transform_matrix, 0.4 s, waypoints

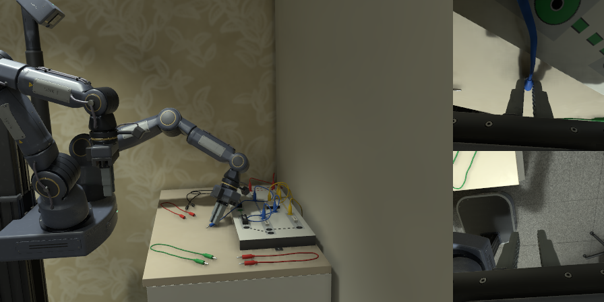R 247 -391 1066, 0 0 -100, 0 -100 0, 25. L 529 -6 822, -45 -27 -85, 52 -86 0, 11. Base. Camera 463 -1474 1371, 8 98 -20, 100 -9 -3
right matrix: 1.000 -0.002 0.002 0.247 -0.002 -1.000 -0.001 -0.391 0.002 0.001 -1.000 1.066; gripper: 0.025
left matrix: 0.726 0.517 -0.453 0.529 0.440 -0.856 -0.271 -0.006 -0.528 -0.003 -0.849 0.822; gripper: 0.011
base: 0.000 0.000 0.000

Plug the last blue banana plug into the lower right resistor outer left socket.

right matrix: 1.000 -0.002 0.002 0.247 -0.002 -1.000 -0.002 -0.391 0.002 0.002 -1.000 1.066
left matrix: 0.942 0.259 -0.212 0.560 0.253 -0.966 -0.058 -0.019 -0.220 0.001 -0.976 0.957; gripper: 0.000
